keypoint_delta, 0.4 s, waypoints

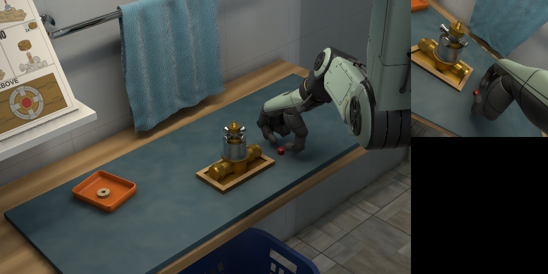R 130 783 1196, 0 100 0, -66 0 75, 12, tips 22 34 129, 23 79 131, 8 52 90, -13 49 80. Camera 814, -3 53 85, 100 6 0

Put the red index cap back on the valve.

R499515500496501506506501495t500505500i500495500m500499500r500500499
